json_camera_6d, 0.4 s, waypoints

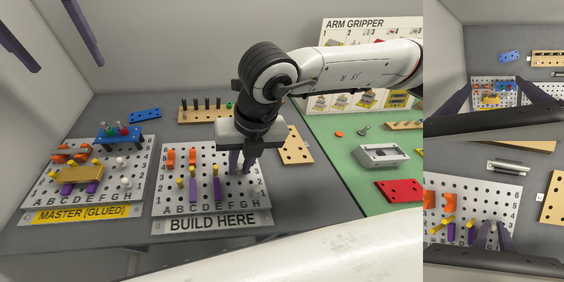R 71 73 407, 0 63 78, 100 -5 5, 25. L -333 -180 358, 0 63 78, 98 -16 13, 128. Base. Head -12 51. Camera 1253, 0 -63 -78
{"right": {"position": [0.071, 0.073, 0.407], "rotation": [-0.069, -0.778, 0.624, 0.998, -0.053, 0.045], "gripper": 0.025}, "left": {"position": [-0.333, -0.180, 0.358], "rotation": [-0.209, -0.762, 0.613, 0.978, -0.163, 0.131], "gripper": 0.128}, "base": [0.000, 0.000, 0.000], "head": [-0.210, 0.894]}

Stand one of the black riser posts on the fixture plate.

{"right": {"position": [0.068, 0.038, 0.373], "rotation": [-0.069, -0.779, 0.624, 0.998, -0.053, 0.045], "gripper": 0.024}, "left": {"position": [-0.333, -0.181, 0.358], "rotation": [-0.209, -0.762, 0.613, 0.978, -0.163, 0.131], "gripper": 0.128}, "base": [0.000, 0.000, 0.000], "head": [-0.210, 0.894]}
